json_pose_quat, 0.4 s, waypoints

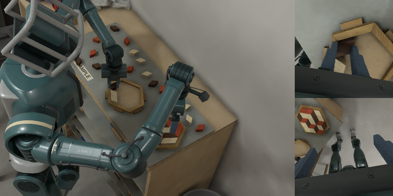R 476 -69 396, 0 0 -100, 0 -100 0, 110. L 254 347 46, 0 1 -100, 99 11 0, 26. Base. Camera 319 -927 1527, 5 63 -77, 100 3 8
{"right": {"position": [0.476, -0.069, 0.396], "rotation": [0.000, 1.000, 0.000, 0.000], "gripper": 0.110}, "left": {"position": [0.254, 0.347, 0.046], "rotation": [0.006, -0.667, -0.745, -0.004], "gripper": 0.026}, "base": [0.000, 0.000, 0.000]}

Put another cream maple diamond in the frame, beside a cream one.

{"left": {"position": [0.254, 0.347, 0.050], "gripper": 0.041}}
